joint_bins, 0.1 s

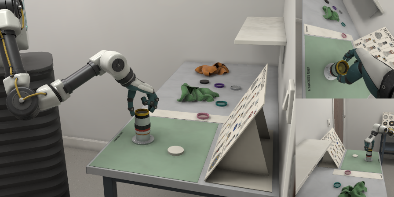R joints 2 32 117 34 -77 1, 444 -323 120, 0 -1 -100, 97 24 0, 59, tips 15 10 124, 23 84 125, 6 84 125, -10 40 66, -22 39 59. Torso joints 404. Base. Camera 159 -1483 604, 24 91 -34, 96 -27 -3

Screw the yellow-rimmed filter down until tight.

137 136 117 162 122 85 158 128 128 128 128 128 128 128 128 128 128 128 128 128 128 128 128 128 128 128
